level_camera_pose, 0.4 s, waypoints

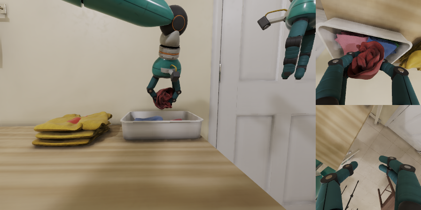R 296 -47 306, -9 99 5, 76 4 65, 49, tips 0 -34 145, 12 33 147, -12 33 147. L 17 30 476, -10 88 47, -98 1 -22, 20, tips 0 19 145, 12 -20 147, -12 -16 147. Base. Head 0 6. Camera 951, 0 10 99, 100 0 0
R574488327491599505576504565049t500500500i500500500m500500500 L504507369490588547402501478020t500500500i500500500m500500500 B500500500 E500500

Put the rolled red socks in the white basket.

R574488327490599505576504565050 L517512387501585553400501500018t500499500i500501500m500501500
